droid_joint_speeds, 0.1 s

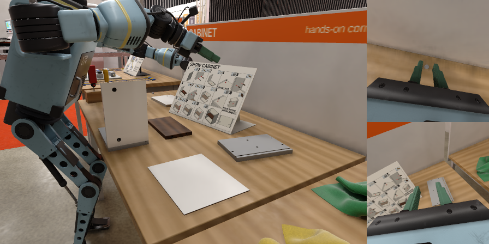R joints 110 79 -80 117 51 -48 48, 592 -394 1081, 86 6 -50, 8 -100 0, 40. L joints 97 34 -87 52 58 -50 49, 738 386 823, 53 16 -83, 33 -95 2, 26. Torso joints 427. Base. Camera 376 -1163 1139, 15 93 -33, 99 -15 1

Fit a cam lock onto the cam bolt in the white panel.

[0.00, -0.02, 0.00, -0.01, 0.00, -0.01, 0.00, 0.64, -0.02, -0.01, 0.00, -0.04, -0.02, 0.04, 0.00, 0.77, 0.000, 0.000, 0.000, 0.00]
